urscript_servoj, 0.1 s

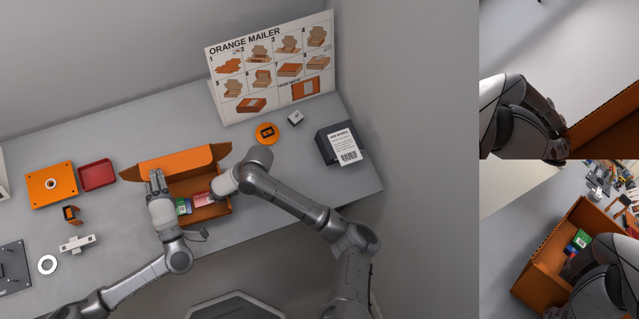R joints 25 37 -31 107 72 -79 -47, 539 -165 815, 1 0 -100, -2 100 0, 6, tips 16 38 134, 25 60 134, 7 59 133, -11 47 60. L joints 34 22 -71 99 -69 -79 97, 610 2 1008, 93 2 -36, -36 -1 -93, 0, tips 19 -49 131, 24 -62 135, 8 -63 135, -11 -47 60. Torso joints 769. Base. Camera 237 -107 2099, 30 -10 -95, -33 -94 0
servoj([0.4316, 0.6457, -0.5418, 1.8663, 1.2612, -1.3726, -0.8156]) # right
rq_move(241) # right
set_thumb([0.016, 0.038, 0.134]) # right
set_index([0.025, 0.060, 0.134]) # right
set_middle([0.007, 0.059, 0.133]) # right
set_ring([-0.011, 0.047, 0.060]) # right
servoj([0.5855, 0.3922, -1.2422, 1.7233, -1.2045, -1.3823, 1.6918]) # left
rq_move(255) # left
set_thumb([0.019, -0.049, 0.131]) # left
set_index([0.024, -0.062, 0.135]) # left
set_middle([0.008, -0.063, 0.135]) # left
set_ring([-0.011, -0.047, 0.060]) # left
set_torso([0.769])
set_base([0.000, 0.000, 0.0000])

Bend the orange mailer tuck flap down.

servoj([0.4281, 0.6424, -0.5429, 1.8531, 1.2666, -1.3687, -0.8242]) # right
rq_move(255) # right
set_thumb([0.018, 0.054, 0.129]) # right
set_index([0.024, 0.056, 0.133]) # right
set_middle([0.007, 0.056, 0.132]) # right
servoj([0.5831, 0.3896, -1.2784, 1.6248, -1.3252, -1.3951, 1.8139]) # left
set_thumb([0.021, -0.074, 0.116]) # left
set_index([0.022, -0.044, 0.127]) # left
set_middle([0.006, -0.047, 0.127]) # left
set_base([0.000, 0.000, 0.0001])
